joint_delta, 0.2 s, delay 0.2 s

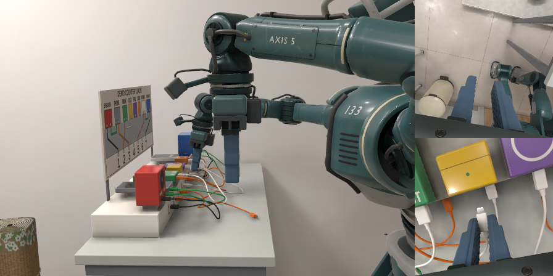R joints 89 66 -82 91 84 -88 29, 515 -397 100, 20 -2 -98, -7 -100 0, 12. L joints -23 116 46 111 120 -99 39, 364 330 242, 0 0 -100, 0 -100 0, 22. Torso joints 367. Base. Camera 336 993 392, 10 -99 -14, -100 -9 -3

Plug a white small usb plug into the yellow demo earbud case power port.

R496485502470503507447488 B500500500
